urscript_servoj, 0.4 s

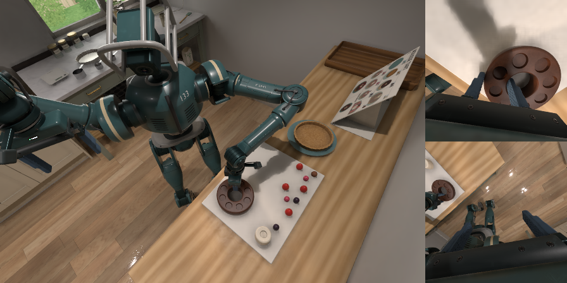R joints -4 136 43 96 -36 110 -143, 311 -277 469, 0 0 -100, 0 -100 0, 110. L joints 92 41 -108 119 -98 75 -45, 373 139 43, 1 1 -100, 82 -57 0, 49. Torso joints 414. Base. Camera 698 -22 833, -58 16 -80, 40 91 -11
servoj([-0.0717, 2.3800, 0.7465, 1.6780, -0.6278, 1.9123, -2.5022]) # right
rq_move(0) # right
servoj([1.6075, 0.7131, -1.8847, 2.0825, -1.7036, 1.3117, -0.7888]) # left
rq_move(141) # left
set_torso([0.414])
set_base([0.000, 0.000, 0.0000])

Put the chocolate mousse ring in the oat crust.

servoj([-0.0700, 2.3802, 0.7470, 1.6789, -0.6267, 1.9129, -2.5009]) # right
servoj([1.6870, 0.7678, -1.8418, 2.1282, -1.6129, 1.3686, -0.8006]) # left
rq_move(170) # left
set_base([0.000, 0.000, 0.0001])
